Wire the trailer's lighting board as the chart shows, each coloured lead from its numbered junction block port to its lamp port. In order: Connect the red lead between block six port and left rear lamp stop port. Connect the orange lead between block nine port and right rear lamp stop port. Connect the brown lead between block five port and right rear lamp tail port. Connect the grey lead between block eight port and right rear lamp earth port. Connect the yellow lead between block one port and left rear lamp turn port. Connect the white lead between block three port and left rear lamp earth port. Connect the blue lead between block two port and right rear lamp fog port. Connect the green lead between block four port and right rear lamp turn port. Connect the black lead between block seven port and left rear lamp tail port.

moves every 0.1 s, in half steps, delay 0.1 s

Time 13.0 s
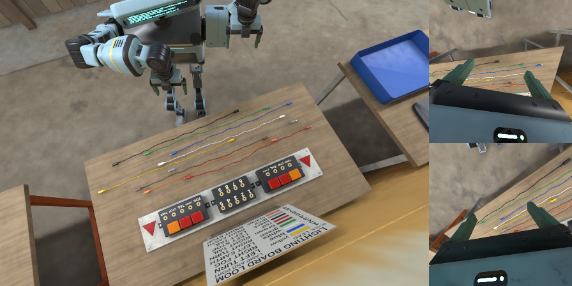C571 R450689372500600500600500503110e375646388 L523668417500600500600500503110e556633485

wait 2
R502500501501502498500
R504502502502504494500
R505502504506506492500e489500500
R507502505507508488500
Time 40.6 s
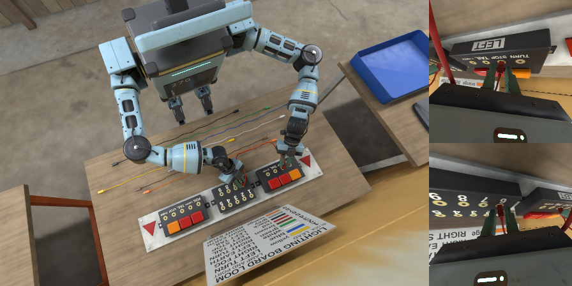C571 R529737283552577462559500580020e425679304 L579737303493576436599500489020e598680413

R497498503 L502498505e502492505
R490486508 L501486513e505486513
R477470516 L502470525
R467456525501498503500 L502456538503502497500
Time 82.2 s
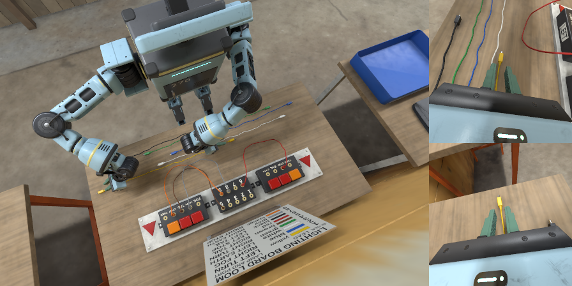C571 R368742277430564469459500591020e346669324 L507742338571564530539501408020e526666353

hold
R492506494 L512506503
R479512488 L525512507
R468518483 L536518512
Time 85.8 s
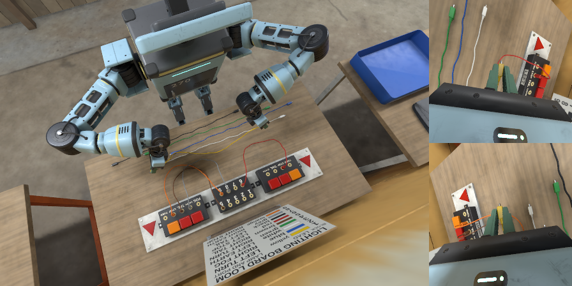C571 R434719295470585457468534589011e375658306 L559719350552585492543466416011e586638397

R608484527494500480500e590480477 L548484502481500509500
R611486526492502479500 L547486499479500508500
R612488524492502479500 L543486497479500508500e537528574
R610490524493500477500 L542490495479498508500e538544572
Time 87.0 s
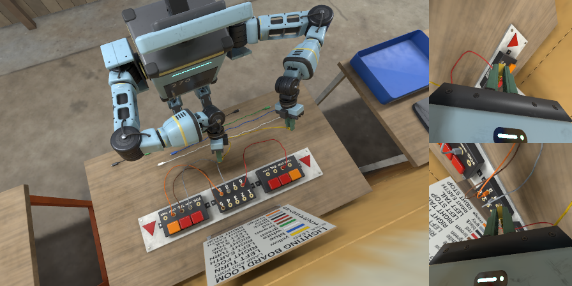C571 R507712303519581445504555583011e426660303 L585713340527581448563445446011e601656438

R571498455504510462500 L511496452476490529500
R561498448506512463500 L505498450476488529500
R552498442506512463500 L503500449481488528500e500498485
R546502437509514467500 L502500448482486529500
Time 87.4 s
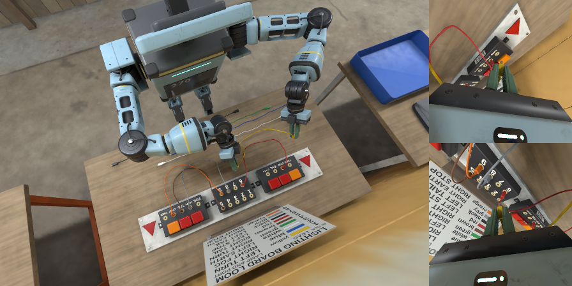C571 R522712293536576446526547584011e427668304 L586713329515576437579452461011e602657436

R544504437510514467500 L501502445483484532500
R542510440513516466500 L500510447487484534500
R540510441517516468500 L503510449491484533500
R538518445520516474500 L503516451496484533500
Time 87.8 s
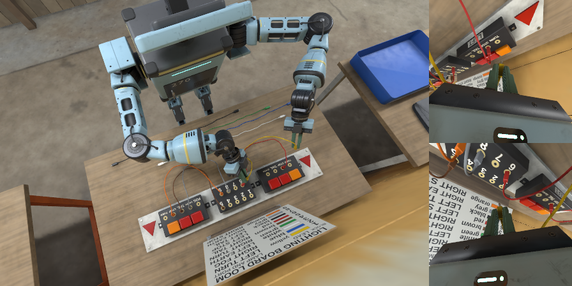C571 R532713281548572449545529584011e429675304 L587714317505572431593471476011e601659429

R533532451525516478500 L503528455501484531500
R525542459528516482500 L505542460506484531500
R519552467525512487500 L506552468509488528500
R513556477521510492500e517524510 L504556476511492520500e492512459
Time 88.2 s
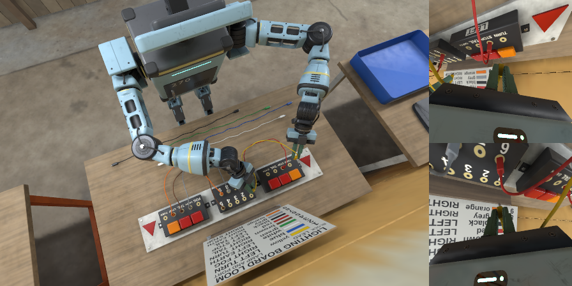C571 R539722272552575459557506582011e434683307 L587723308495575434599495486011e600662419

R505550489 L503548488507496510500e495508473
R500534496 L502534496501498503500
R498516499500500500500 L499518502
hold
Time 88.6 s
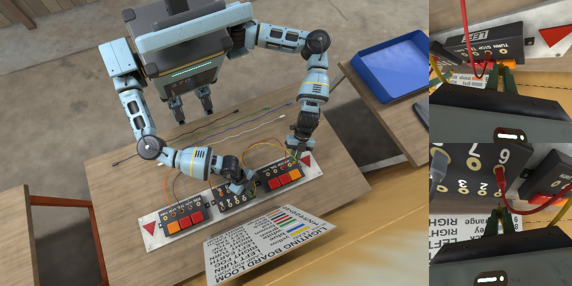C571 R540730271552576461559501581011e436686308 L588731307493576436599500488011e599664415

hold
hold
R500510500 L502508501
R500518500 L502518501
R501522498 L502522501
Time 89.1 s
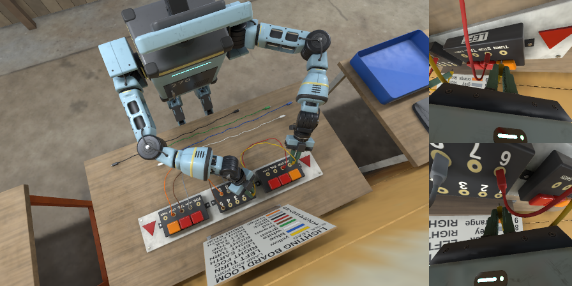C571 R539732271552576461559501581011e436687309 L588733307493576436599499489011e599664415

R501518498 L500518500
R500516500 L500516500
R500516500 L500516500
R500520500 L500520500
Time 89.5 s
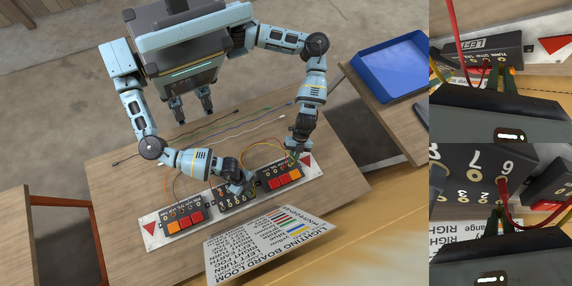C571 R540735270552576461559501581011e436689309 L588737307493576436599500489011e599666414

R498526499 L500526500
R498532499 L500532500
R498538499 L501536498
L501534498
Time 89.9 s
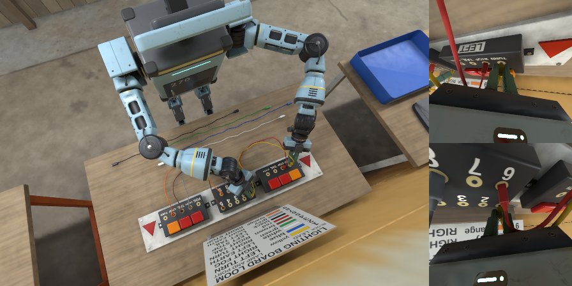C571 R540737271553575460559501581011e436691310 L588739307493575434599499489011e599668414

hold
R500520500 L502518501
R500510500 L502510501
R498504499 L500502500
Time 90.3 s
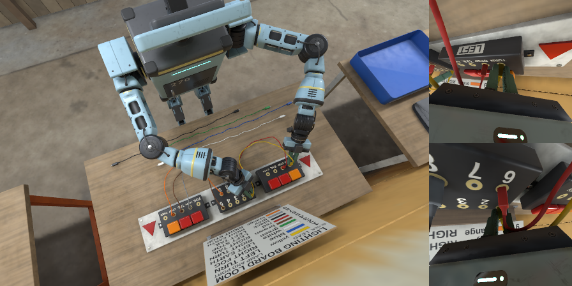C571 R540738270553575460559501580011e436691310 L588739307493575434599499489011e599668414

R498498499 L500498500
L500496500
hold
hold
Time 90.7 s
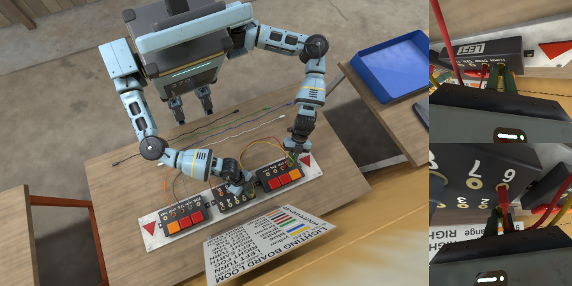C571 R540738270552576461559500581011e436690310 L588739307493576436599500488011e599668414

R498498499500500500510 L502496501500500500510
R498498499500500500509 L502496501500500500509
L499500502
hold
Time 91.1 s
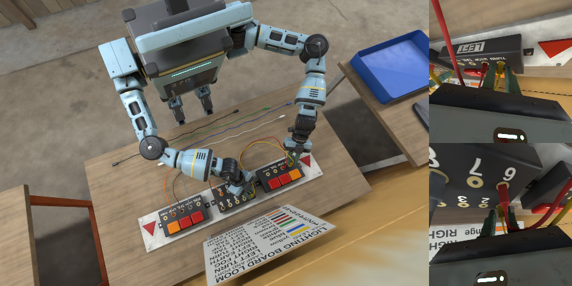C571 R540737270552576462559500581020e436690310 L588738307493576436599500488020e599667414

R497496503 L500498504
R490486508 L501486513e503488512
R479470517 L501470527e506480525
R471456526501498503500e465474480 L502456538503502499500
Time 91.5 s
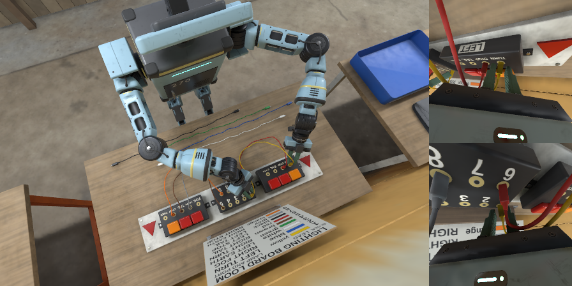C571 R538735271552576461559501581020e433689308 L588736309493576436599500488020e600665417

R462444531501494512500 L500444548510506493500
R457434537503488523500 L494432552519512487500
R453436540504486530500 L490434550525514483500
R456442539505484533500 L488442545526516481500
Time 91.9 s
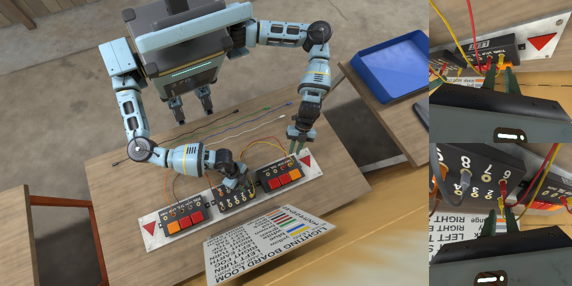C571 R529722279545582465554507584020e427679304 L588722320495583444598494482020e601658426

R454456534507484534500 L488454541527518479500
R451466531507484534500 L489466539529516480500
R447478531506482536500e496460498 L491476540529516480500e491466485
R442486531506482536500 L491484540529516480500
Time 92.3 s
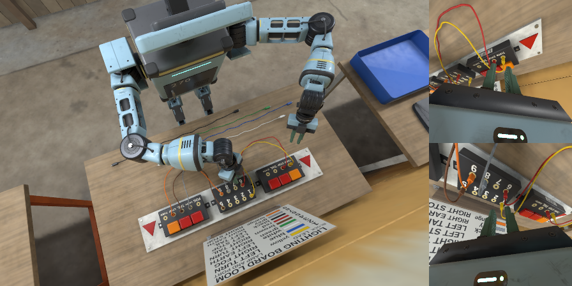C571 R518712286527592472541516590020e426669303 L585713329502592462594485468020e600651425

R437492528504484535500 L491492540529516480500
R435498528504484535500 L491498540529516480500
R433502527507484534500 L493500539527516479500
R431504526507484534500 L493504539527516479500
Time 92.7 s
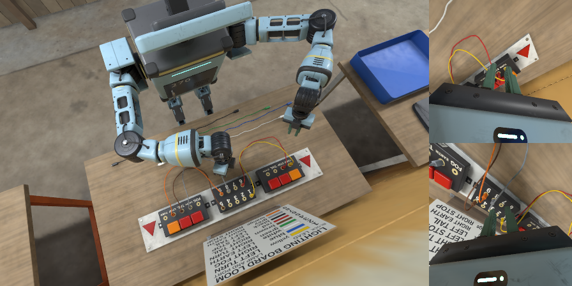C571 R504711292506597476524522595020e424665303 L584711338513597481586479453020e598647422

R427508526504482535500e484484497 L493508541529516480500
R427510526504482535500e483470499 L493510539528516482500
R428510524504484535500e487460501 L495510540526516481500
R428512524507484534500e486452502 L495512540527516479500
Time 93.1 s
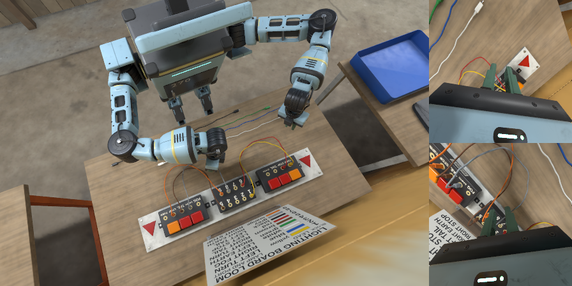C571 R488712297484596478506523597020e420659302 L582712347526596499576478438020e596644417

R426516523507484534500e487452505 L493518539527516479500e488486473
R426516523504484535500e492452507 L493518539527516479500e486486472
R425522525504484535500e498456510 L493522541526516481500e485492471
R425528525505486533500e501470507 L494530541528516482500
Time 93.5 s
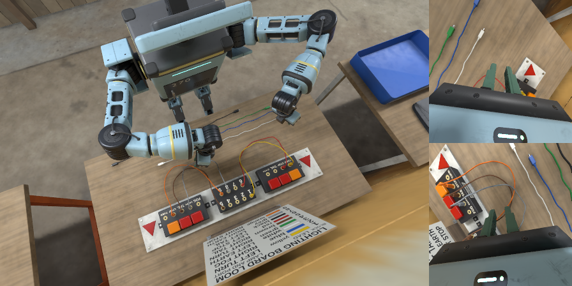C571 R471716302462590478488519597020e418649303 L581716356542590513564481425020e594642411

R426532523503486532500e498484504 L495534540527516479500
R423546524505484533500 L495546540527516479500
R424552523505484533500 L494552537526516481500
R427568522505486533500 L492566538525514483500
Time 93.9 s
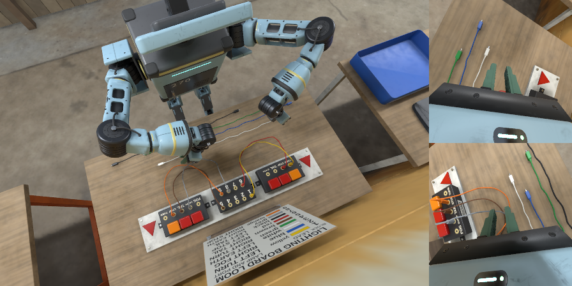C571 R454724308444579474472511595020e417650303 L580724364557578524551489415020e591644402

R434570520503488528500 L493568534523512484500
R443562518503488523500 L496562529517510486500
R457548513503492517500 L496548523513508491500
R472534509501494512500 L497534516510506493500e486520472
